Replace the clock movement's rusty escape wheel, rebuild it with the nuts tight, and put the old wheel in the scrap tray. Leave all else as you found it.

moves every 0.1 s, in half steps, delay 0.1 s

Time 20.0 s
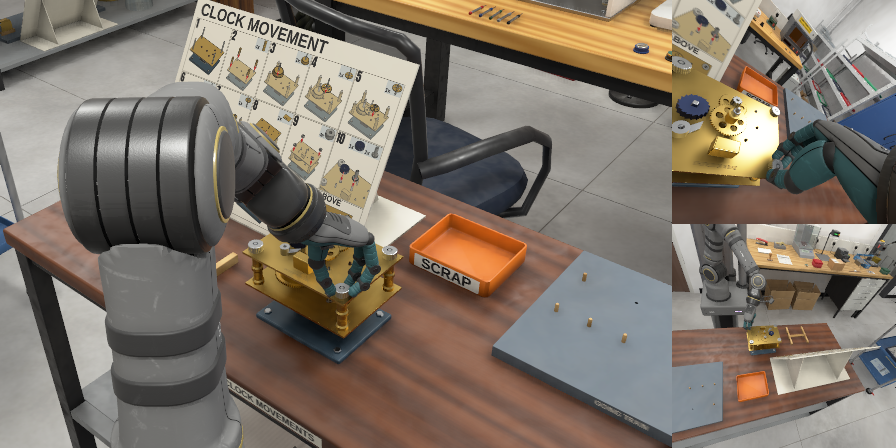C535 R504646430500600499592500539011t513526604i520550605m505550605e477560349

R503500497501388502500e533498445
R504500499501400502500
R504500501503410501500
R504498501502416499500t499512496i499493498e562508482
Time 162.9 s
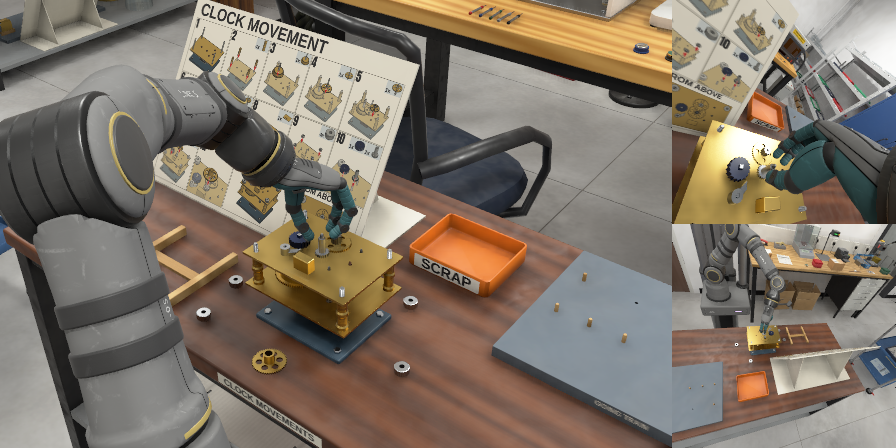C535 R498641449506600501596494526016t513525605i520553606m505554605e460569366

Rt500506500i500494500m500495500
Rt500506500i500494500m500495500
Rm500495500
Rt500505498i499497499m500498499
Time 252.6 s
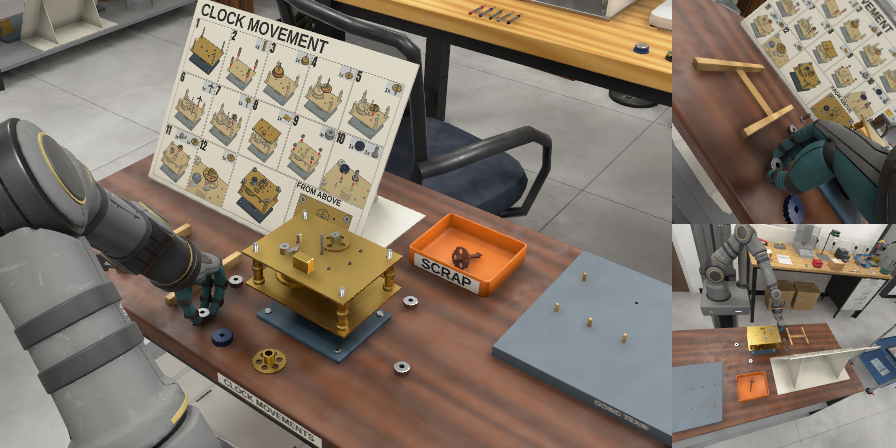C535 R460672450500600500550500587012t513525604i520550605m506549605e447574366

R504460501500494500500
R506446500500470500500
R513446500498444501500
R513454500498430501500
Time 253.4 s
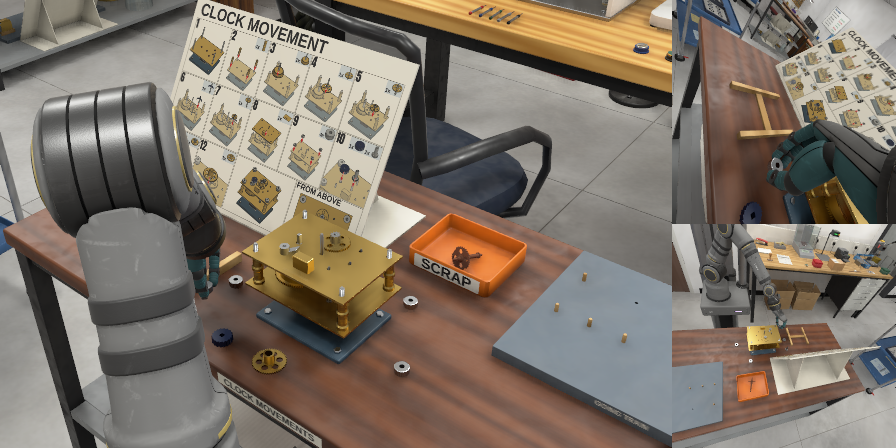C535 R462659450501600499499501600011t513526604i520550605m505549604e471564362

R511468503501438502500t502513496i499492497m500495498e577498497
R511466503501438502500
R511462503501426502500
R513454502499410503500
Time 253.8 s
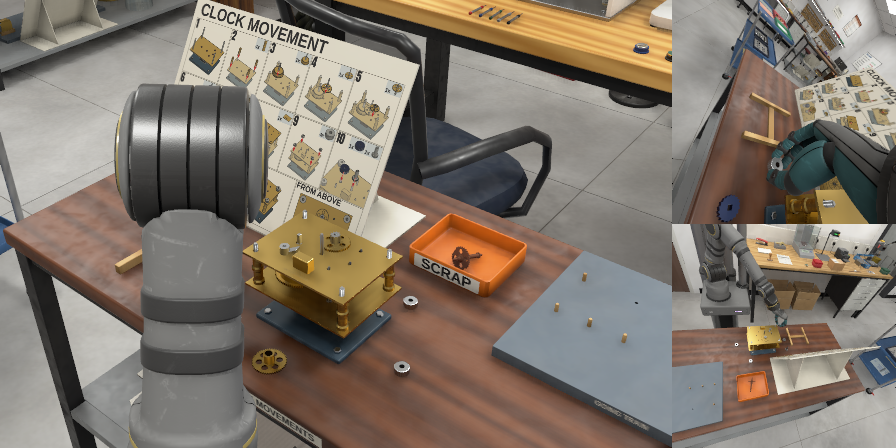C535 R464655450501600499468501595011t513526604i521550605m505549604e481564362

R515448501499396503500e560520525
R518446503499388504500
R517448501499386504500
R520450502499386503500
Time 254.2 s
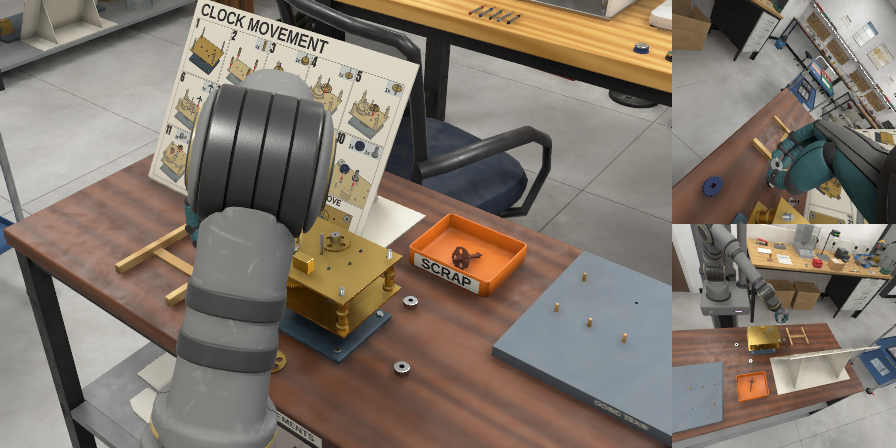C535 R466646451501600500420501560011t513526604i521550605m505549604e491566365

R525458500498388501500
R532468500498388501500
R540484502498388501500
R547498502496388501500
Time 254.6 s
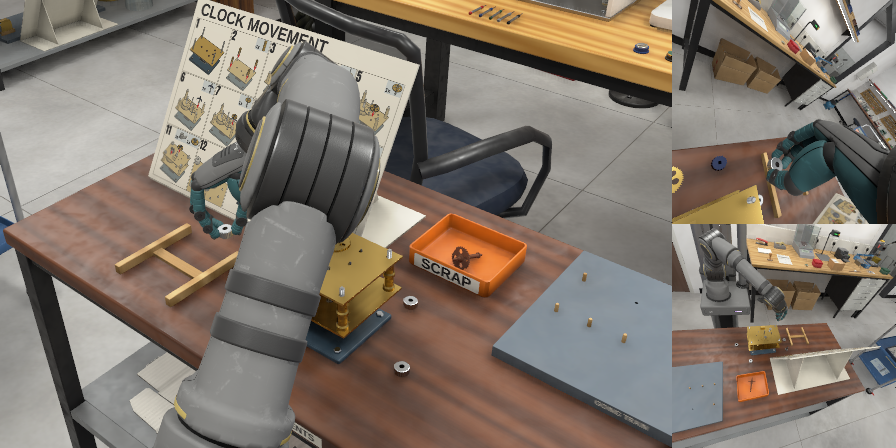C535 R470639451501600501400501499010t513526604i521550605m505548604e498575375

R545514502496402499500
R538524500496422499500
R525524498497450499500
hold
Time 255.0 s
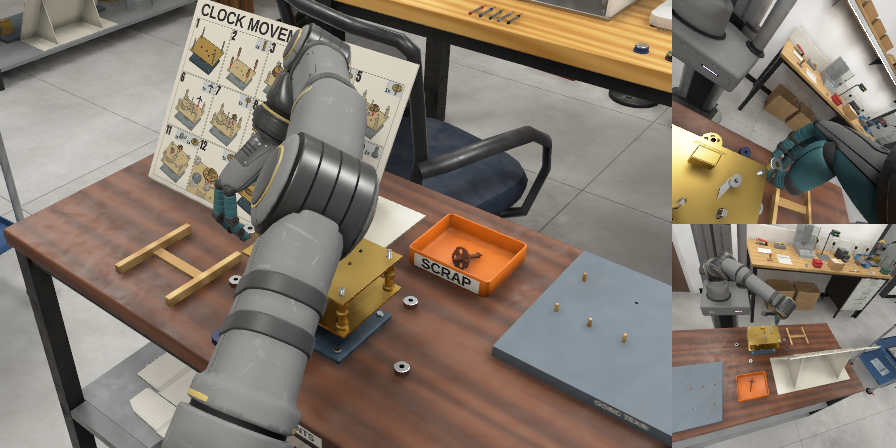C535 R477641452500600501415500447010t513526604i521550605m505548604e498590389

Rt502512497m500497499
Rt501508498i498493498m500499500
R502500499
Rm500498499
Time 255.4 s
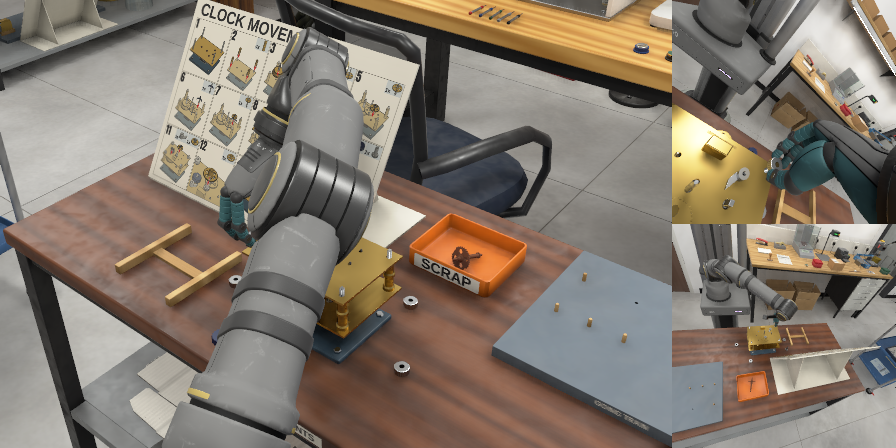C535 R478642451500600500419500441011t513526604i521550605m505549605e497593391

hold
hold
R500502500
R500504500
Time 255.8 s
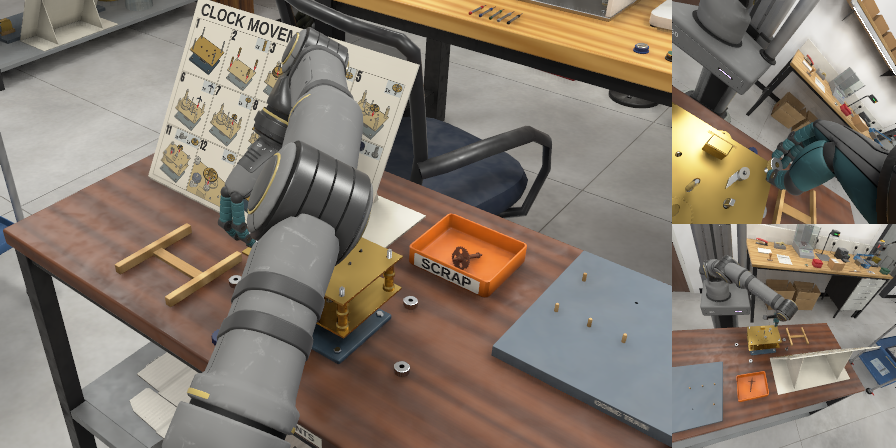C535 R478642452500600500419500441011t513526604i520550605m505549605e497593391

R500508500
R499512498
R501514497500498500500
R501512497
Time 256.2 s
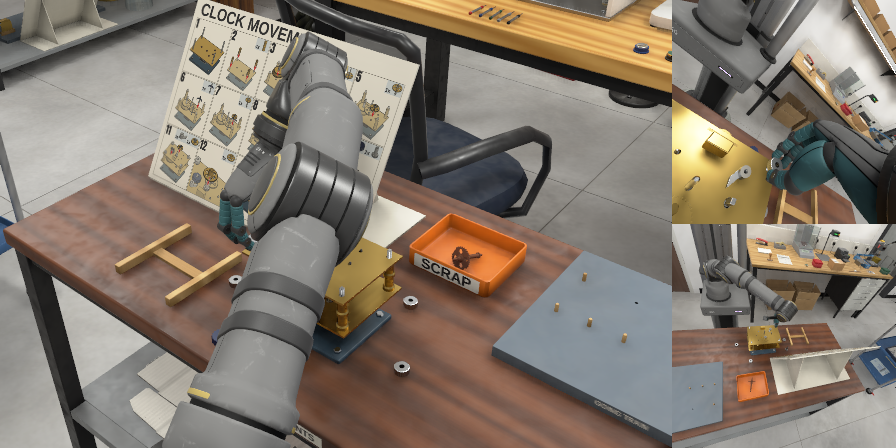C535 R478644452500600500419500441011t513526604i520550605m505549605e497593392

hold
hold
hold
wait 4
R501498497500544500500
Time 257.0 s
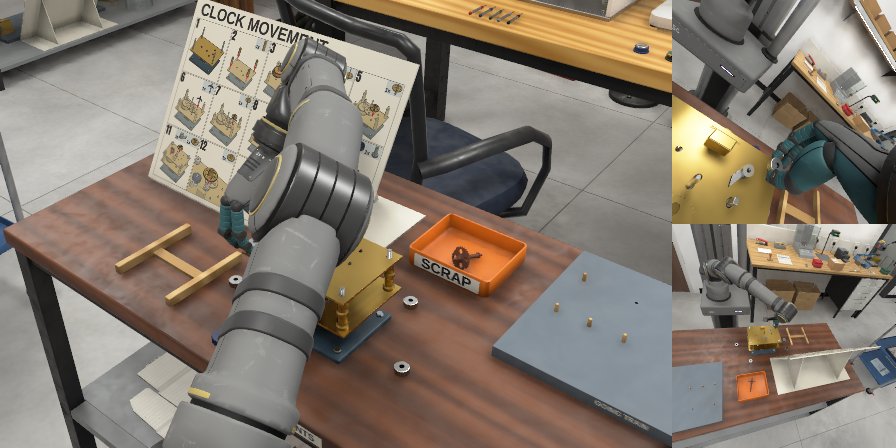C535 R478645452500600500420500441011t513526604i520550605m505549604e498594392

R501498497502590499500
R503498497502624499500
R501498497501634502500t503510497
R501498497501638502500t503512497i498493498
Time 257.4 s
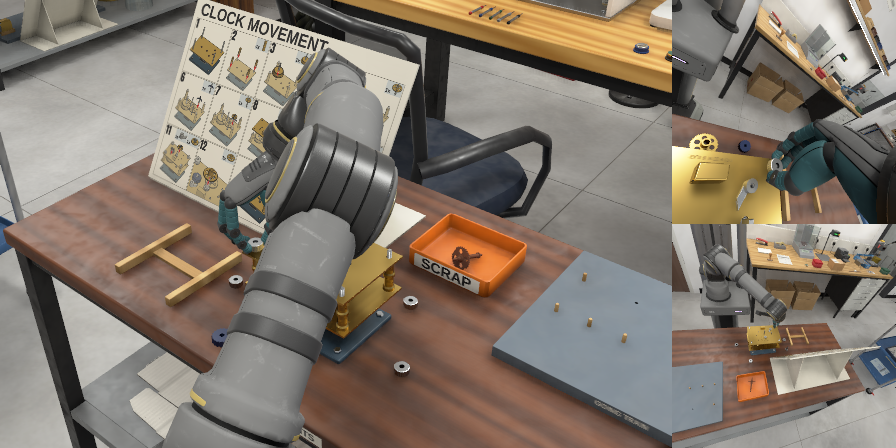C535 R478645452501600500401501485011t512525604i520549605m505549604e502585384

R501498496501638502500t504514496i498493498m500497499
R501498496500638500500
R501500496500636500500t504515495
R501500496500630500500
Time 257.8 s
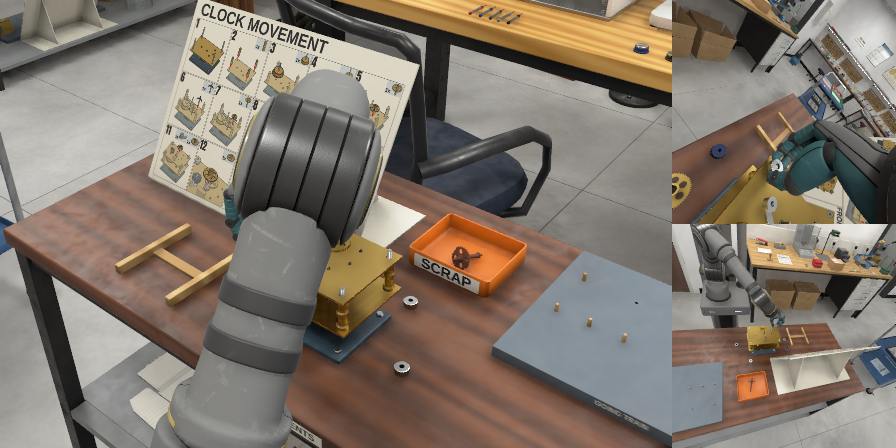C535 R478645452501600499427501569011t512525604i519549605m505549605e495567364

R501500496502620499500
R499500496502610499500
R497498497503598501500t505512496i499491496m500495498
R497498497503590501500e438490484
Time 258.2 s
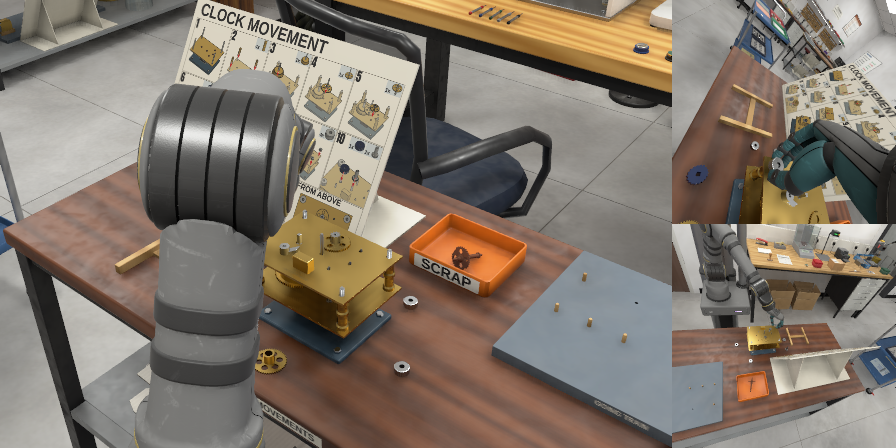C535 R478645451501600499486502599011t512527604i520551606m505550605e483562357

R497498497503588501500
R495498497500592500500e440502502
R496498499502598499500
R496498501501608497500
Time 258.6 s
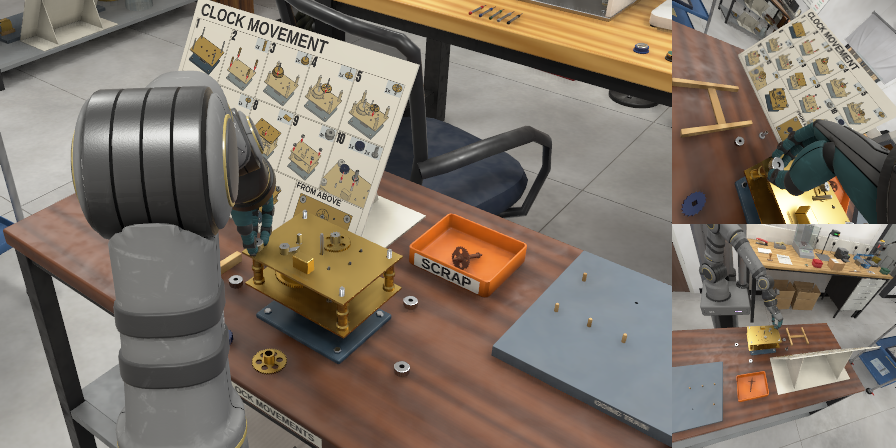C535 R478646451499600498531502595011t512527603i520551605m506551605e476562356

R498496501501622496500
R498496501501632496500
R498496501501636496500
R498496501501638497500
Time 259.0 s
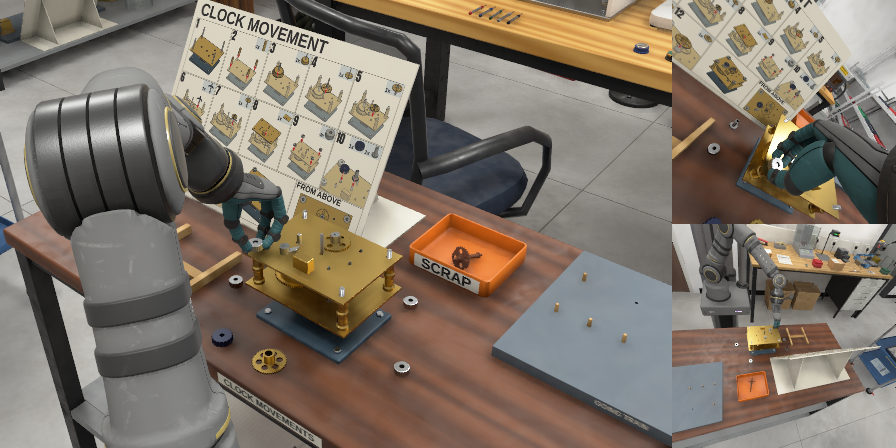C535 R478645451499600499585502553011t513527604i520551605m506550605e467565363

R496498501501638497500
R498498501501638497500
R499498503499636498500
R499498503500608500500
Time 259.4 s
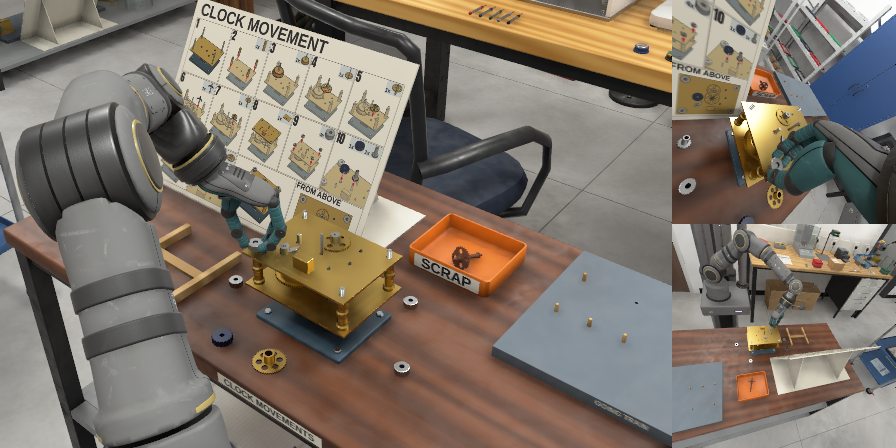C535 R478645451499600500597501475011t513527604i520551605m506550605e459576377

R499498503500564500500t504511497i498490497
R500498500500528500500t502505499i499495499m500497499
R502498499t500499500i500500499m500499500
R502498499500474500500t500499500i500501500m500501500
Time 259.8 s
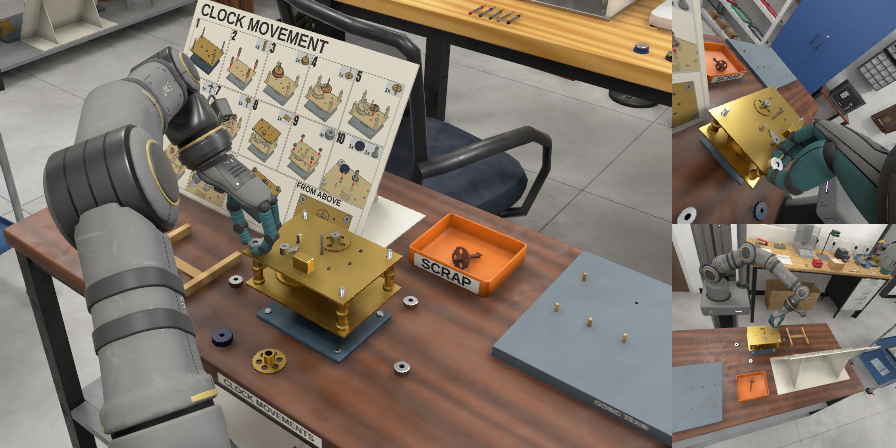C535 R478645451500600500580500440012t513526604i520551606m506550605e459586387

R502498499500428500500t500499500i500502500m500502500
R502498499500390500500t500498500i500502500m500503500
R501498497498370501500t500497500i500502500m500503500
R501498497498364501500t500498500
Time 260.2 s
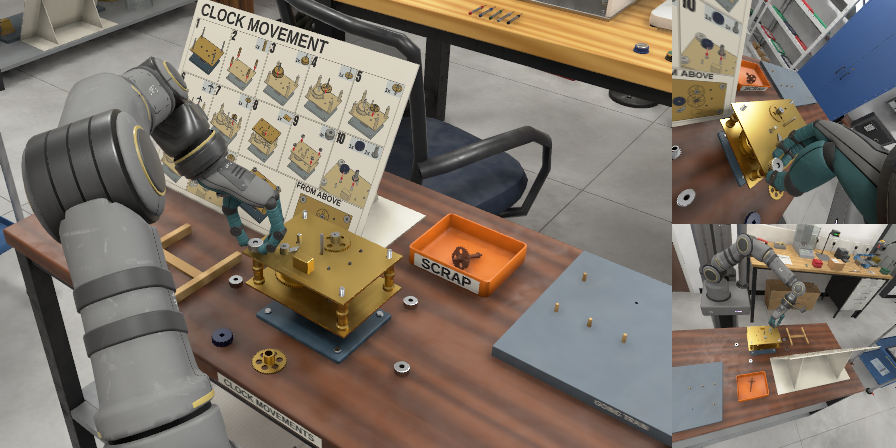C535 R478645451499600500597501477016t513524604i521553605m506553605e458579381

R501500497500362500500i500503500m500503500
R499500498500362500500
R499500498500364500500
R499498498500372500500
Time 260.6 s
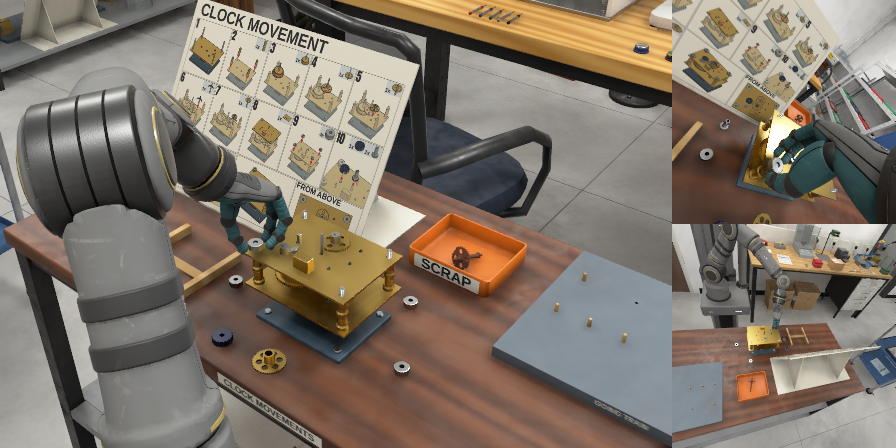C535 R478646451499600499584501555021t513523604i521556605m506556605e465567365

R501498497501384502500
R504498499501394502500
R504498501503404501500i499500500
R505498503503412501500e549496495
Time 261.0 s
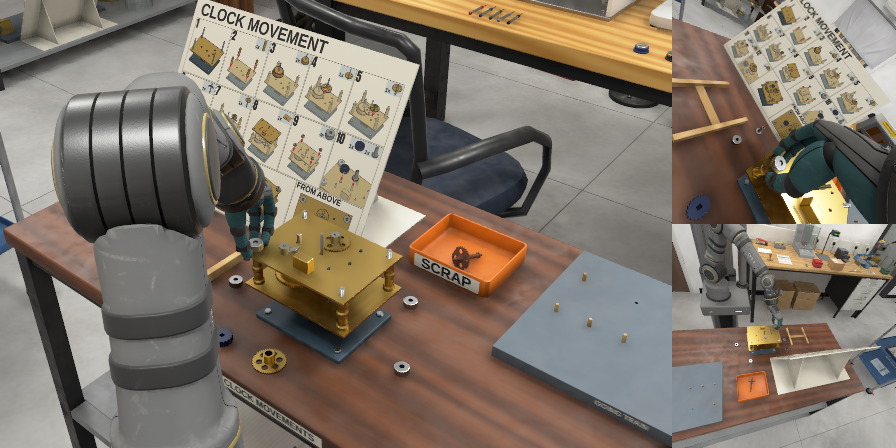C535 R477646451500600498530502595021t513523604i521557605m506557606e473562357

R504498501502416499500
R506496500500412500500
R503496501501404502500e564512522
R501496504501394504500
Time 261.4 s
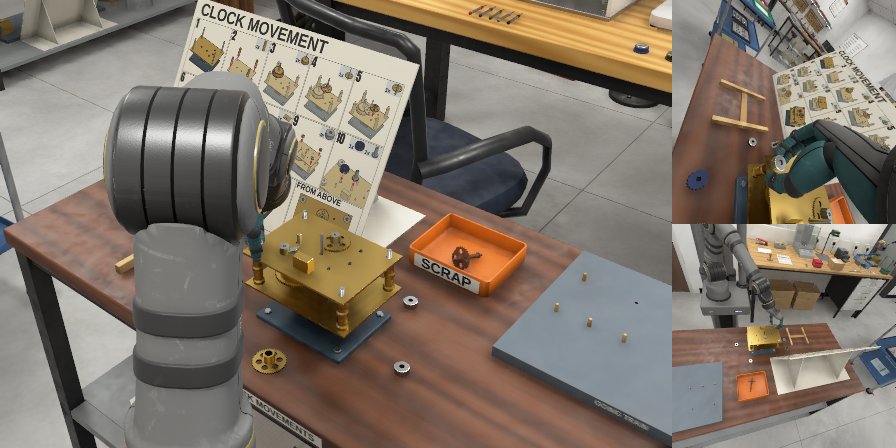C535 R478646451502600498473502596022t513523604i520557605m506557606e483562357

R501496504502382506500
R501496502500372506500
R503496501499366504500
R503498501499364503500
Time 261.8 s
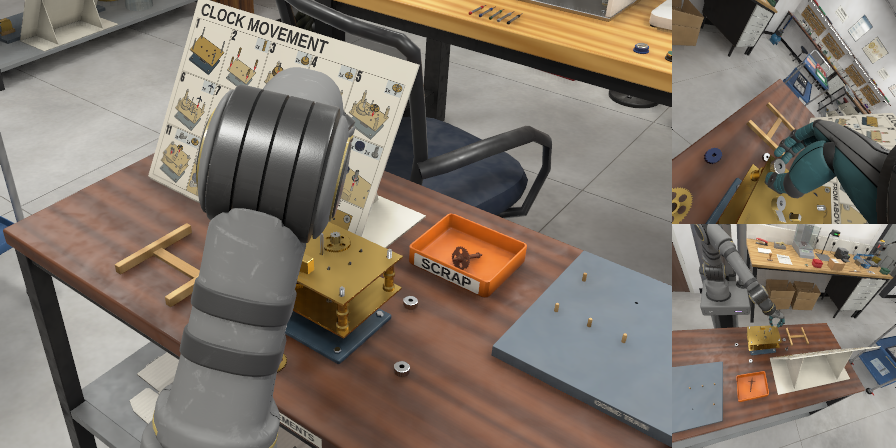C535 R478645451501600500416501555021t513523604i520557605m506557606e496569367

R504498499499362503500
R504500499498362501500
R506500498498364501500
R504502499497372499500t500501501i500497500m500497500
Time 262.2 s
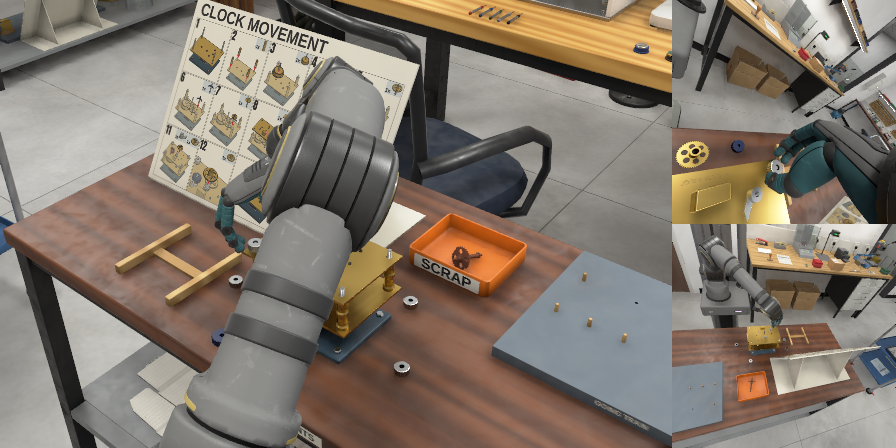C535 R478645451501600501401501487022t513523604i520557605m506557606e502580379

R504502499497410499500t500503501i500495500m500494500
R503502497497452499500t500504500i500495500
R503500497t500505500i500495500m500494500
Rt500501500i500495500m500499500
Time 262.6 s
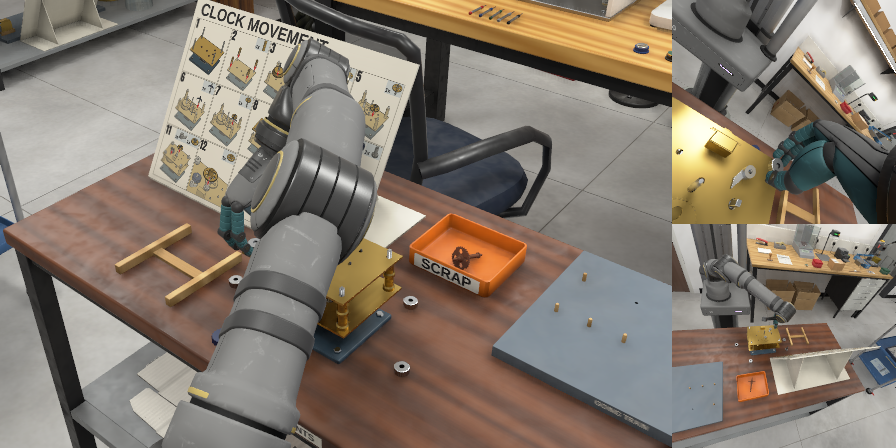C535 R478645451500600501419501441015t513525605i520552605m506552606e498592391

Ri500495500
Rt500505499i500499500m500496499
Rt501510497i499497498m499494497
Rt501512496i499496498m499493497
R502500499500524500500t501511497
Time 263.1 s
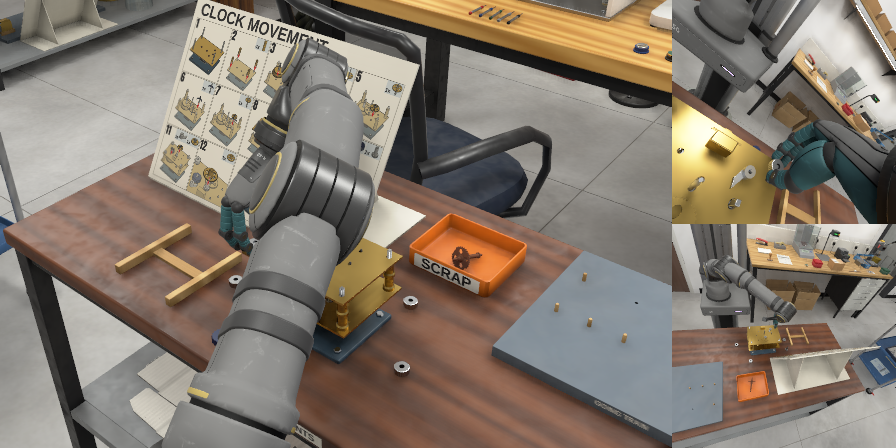C535 R478645451500600501419501441012t513526605i520550605m505551606e498593391

R501498497500566500500
R501498497500604500500
R501498497500628500500t501512497i499495498
R501498497501636502500t501513496m500494497e494404401
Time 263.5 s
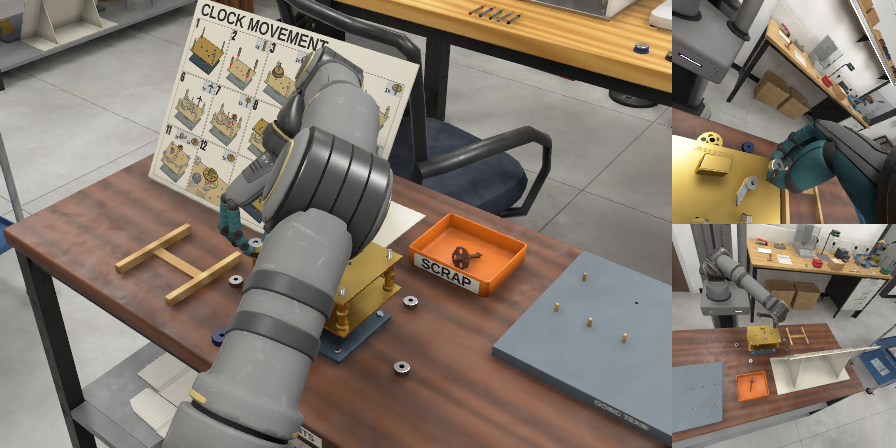C535 R478646451501600500403501476011t512526604i520549605m505550605e501586385

R501498497501638502500t502514495i499494498m500493497
R501498497503638501500
R501498497500638500500
R503498497500632500500
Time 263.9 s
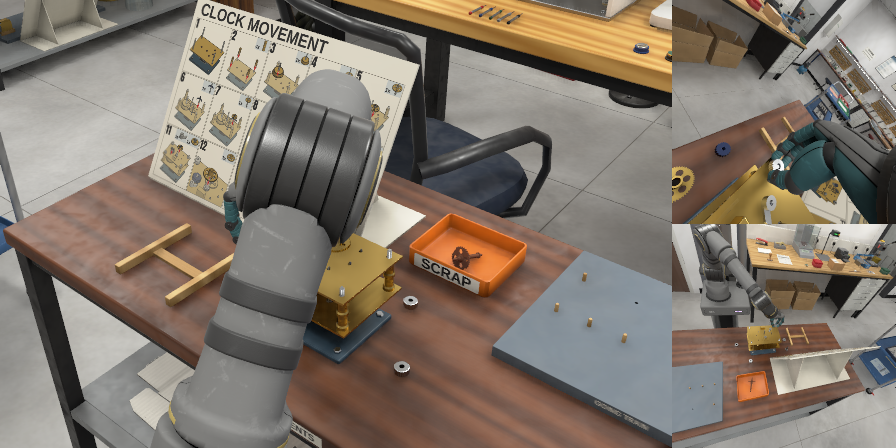C535 R478646451501600500415501553010t511527604i520549605m505550605e498571369

R503498495500624500500
R503500495502614499500
R501498497502602499500
R499498498502592499500t503511497i498492497m500491496e438488478
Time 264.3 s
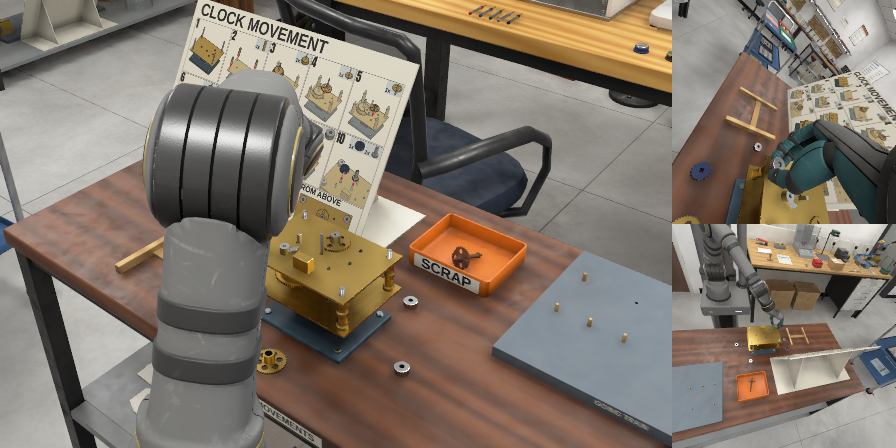C535 R478646451501600499472502596010t512528604i521550605m505551606e486563358

R499498498503586501500
R499498498502588499500e442498497
R499498498500594500500
R499496498501600497500
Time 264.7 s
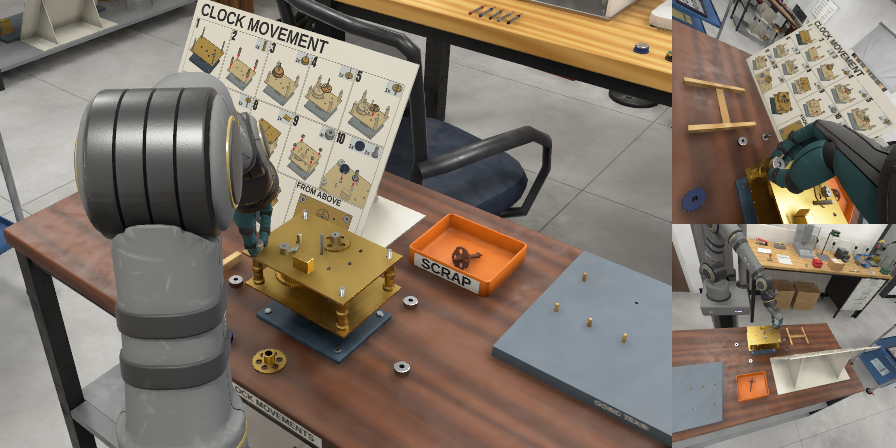C535 R478646451499600498530502595010t512529604i521551605m505551606e475562356

R502496499501612497500
R502496499503624495500e436530550
R502496499501634497500
R502496499501638497500
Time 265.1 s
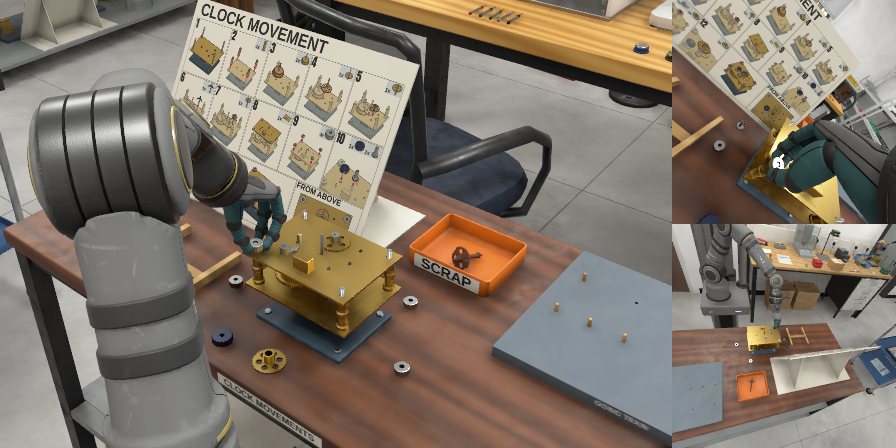C535 R478646451499600499578502562010t513528604i521551605m505550606e468564361

R502496499501636497500
R502496499499636498500
R500496500499636498500t502513496m500494497
R502498499500628500500
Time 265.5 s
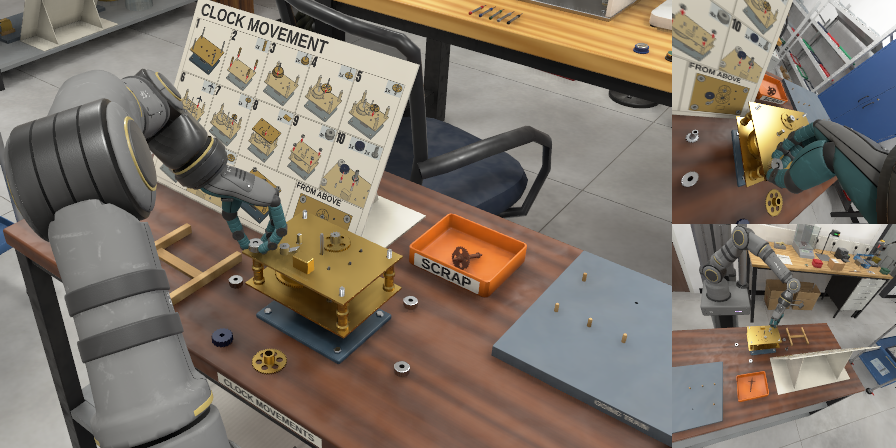C535 R478646451499600500599501486010t513527604i520550605m505549605e458574375

R502498499500590500500
R502498499500548500500t501510497i498494498m500495498
Rt500503499i499498499m500498499
R502498499500496500500t500499500i500501500m500501500
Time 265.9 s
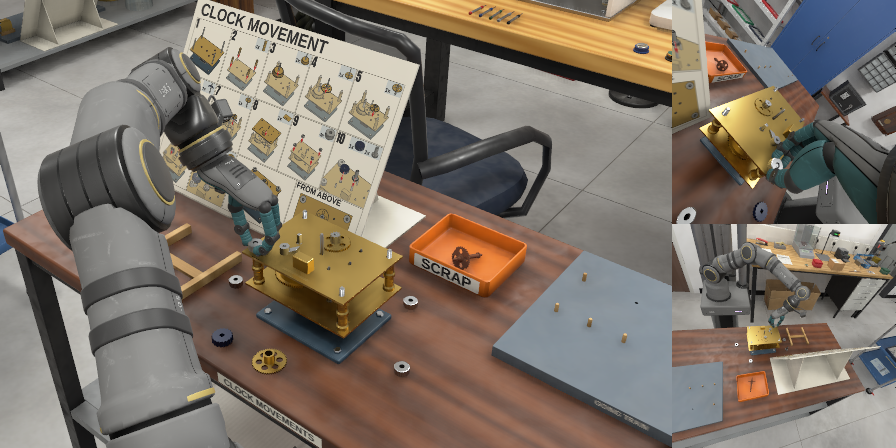C535 R478646451500600500581500441011t513527604i520550605m506550605e458586387

R502498499500456500500t500499500i500501500m500501500
R502498499500412500500t500498500i500502500m500502500
R501498497500380500500t500498500i500502500m500503500
R501498497500366500500t500496500i500504500m500504500
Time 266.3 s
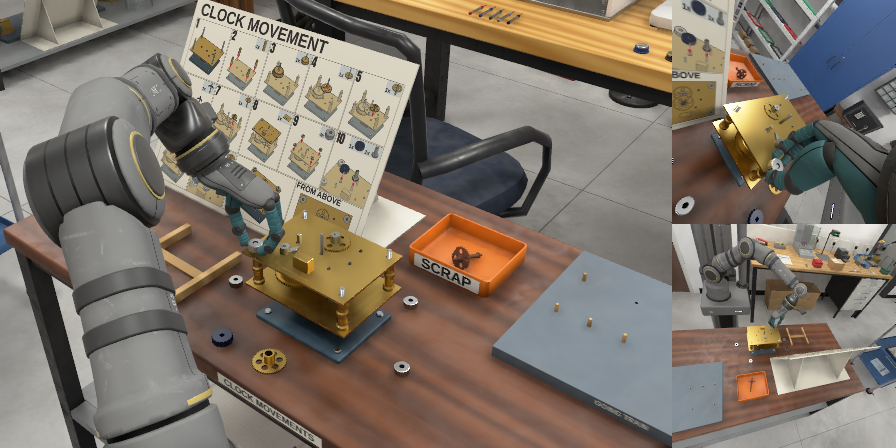C535 R478646451500600500594500466015t513524605i520552605m506552606e457582383

R499500498500362500500t500496500
R499500498500362500500t500498500i500503500m500503500
R499500498500362500500t500501500
R499500496500364500500
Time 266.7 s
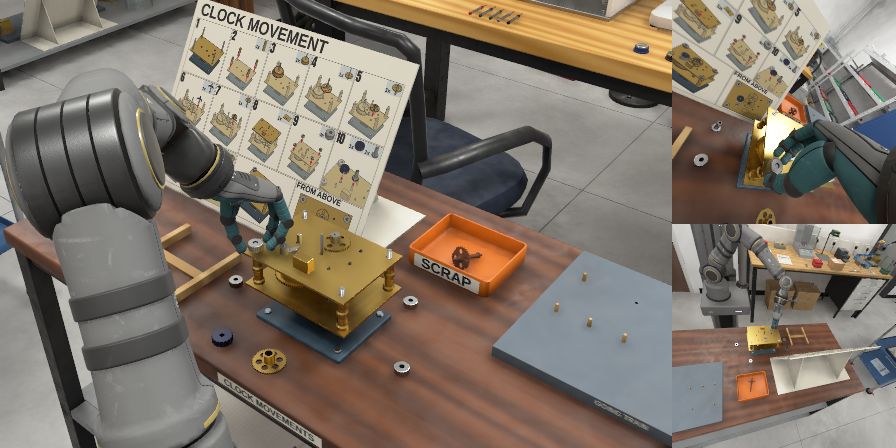C535 R478646451500600499590500544023t513521605i520556605m506556606e462569367

R499498498501376502500
R499498498501388502500
R502498499501398502500
R504498501500406500500e551494488
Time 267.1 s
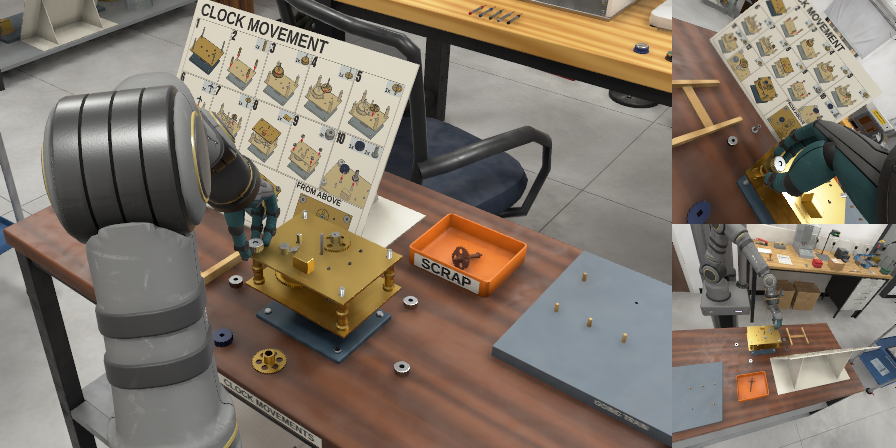C535 R477646451500600498531502595022t513522605i520556605m506557606e474562356

R506498500502414499500
R506496500503416501500e557502507
R504498501501410502500
R503496503501400504500
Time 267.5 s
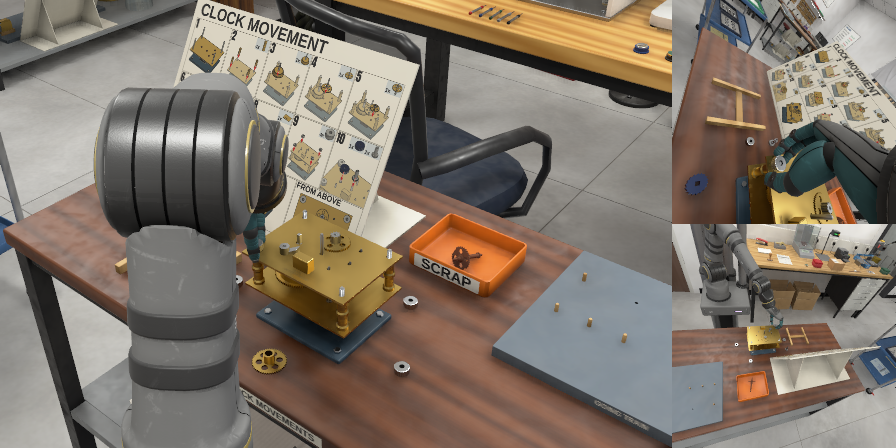C535 R478646450502600499481502598022t513522605i520556605m505557606e482562357

R501496504499390504500
R499496504501378504500
R501496502501370504500
R503498501499364504500
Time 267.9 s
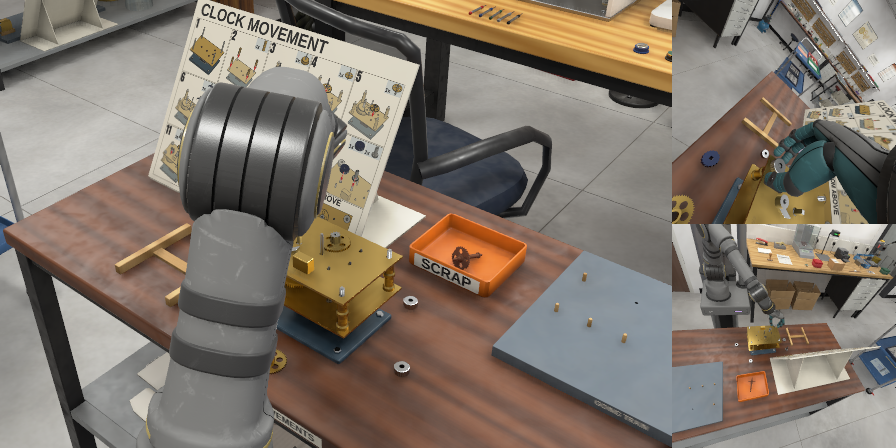C535 R478646451502600499430502571022t513522605i520556605m506557606e491565362

R504498501499364503500
R506500500499362503500
R506500498498364501500
R506502498498364501500
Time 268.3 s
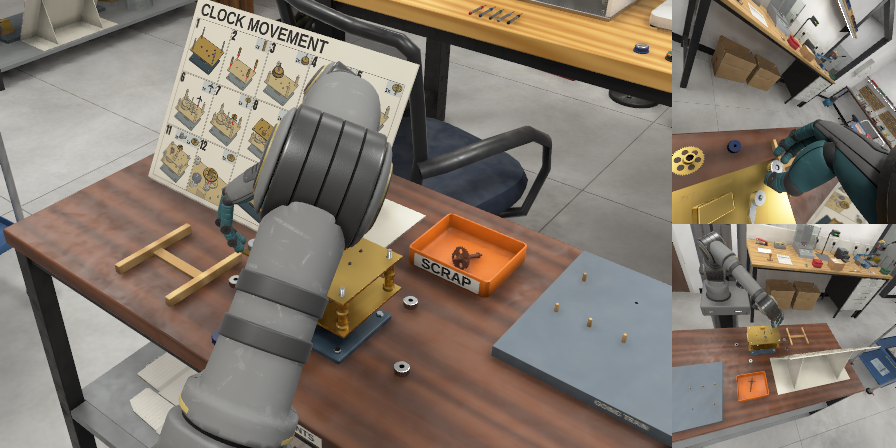C535 R478645451500600501400500499022t513522605i520556605m506557606e500577376

R504502499497384499500t499506500i500495500m500494500
R502502499497426499500
Rt500506500i499495500m500494500
Rt500500499i499494500m500494500
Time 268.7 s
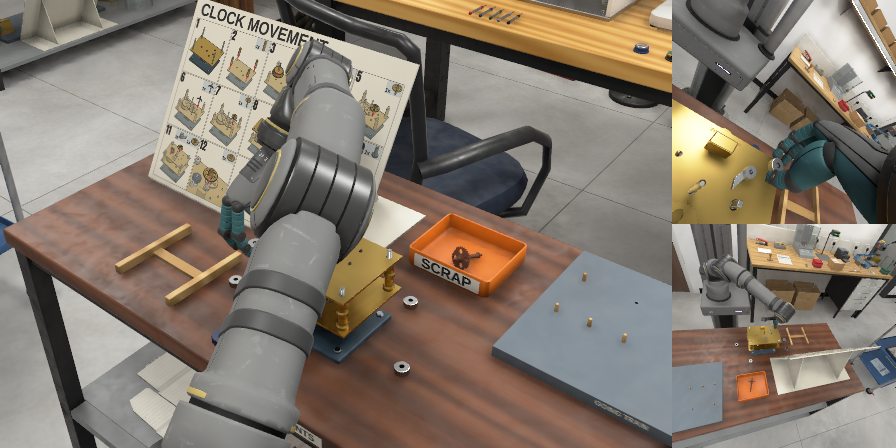C535 R478646451500600501418500442014t513525605i520552605m506552606e498591390

Rt500502499i500498500m500498499
Rt500508498i500498499m500497498
Rt501515496i499497498m499496497
Rt501518495i499494498m499494497
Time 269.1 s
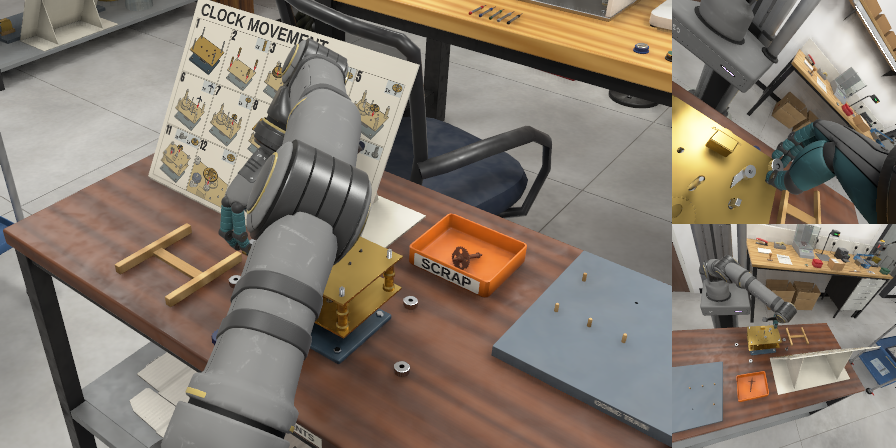C535 R478646451500600500419500441013t513525605i520551605m506551605e497593391

R501498497500504500500t501516495i499494498
R501498497500540500500t502515495
R501498497500584500500
R501498497502618499500
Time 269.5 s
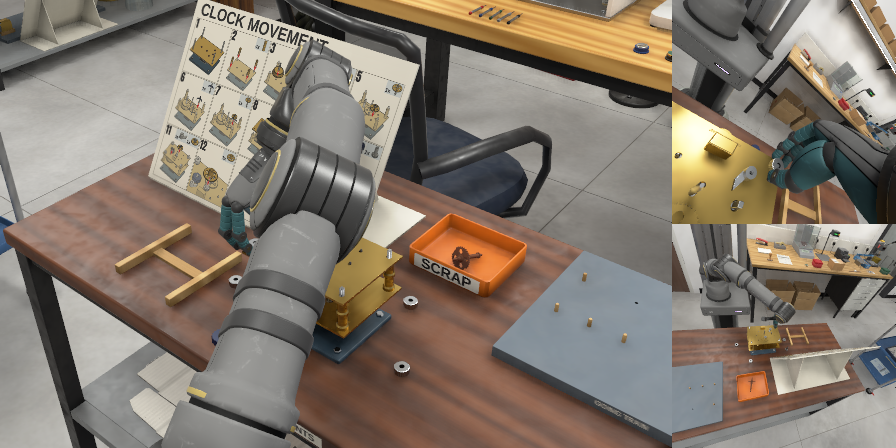C535 R478646451501600500413501450011t512527605i520551605m505550605e498592390

R501498496502632499500
R501498496501636502500
R501498496501638502500
R501498497501638502500
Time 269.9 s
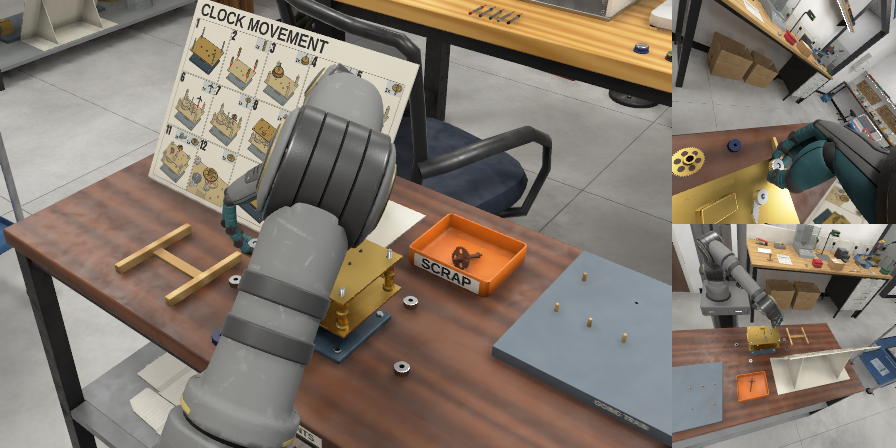C535 R478646451501600500403501523011t512527604i520550605m505550605e501577376

R501498497500638500500
R501498497502630499500
R501500497502620499500
R501500497502610499500
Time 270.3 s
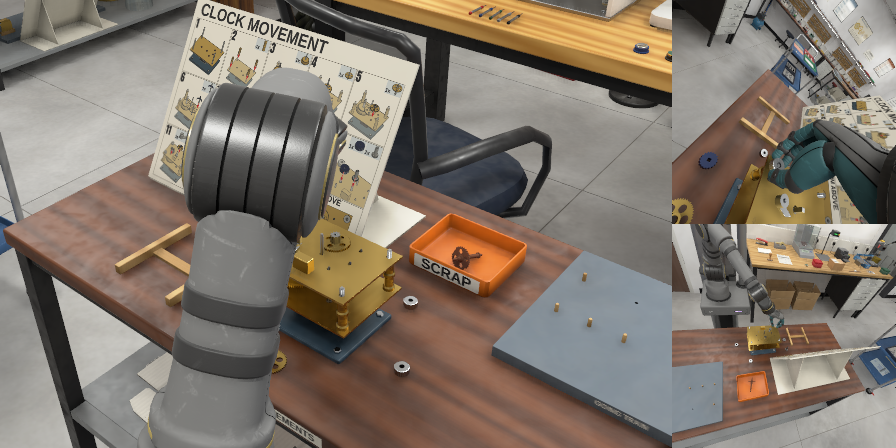C535 R478646451501600499455501589011t512528604i521551605m505551605e488564360

R501498497502598499500
R499498498502590499500t503513496i498492497m500492497e438492482
R499498498503586501500
R499498498502590499500e441502500
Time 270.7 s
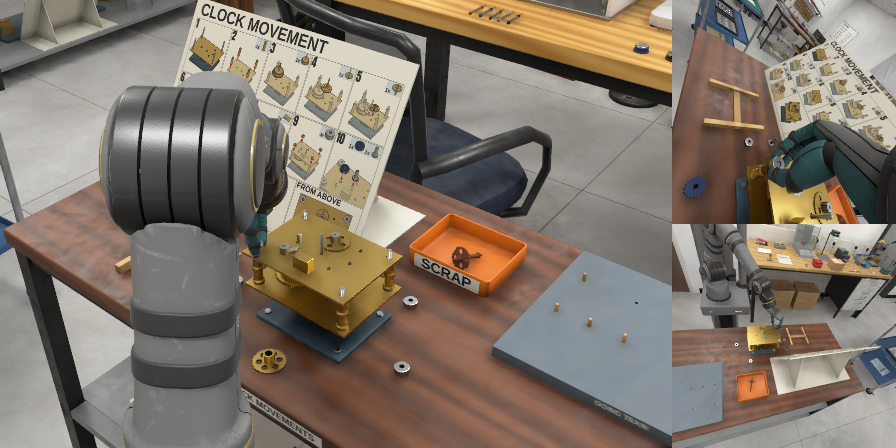C535 R478646451500600498502502600010t513529604i521552605m505551605e480562356

R500498500502596499500
R500496500501606497500
R503496501501618497500t501511497i498491497m500492497
R503496501501630497500
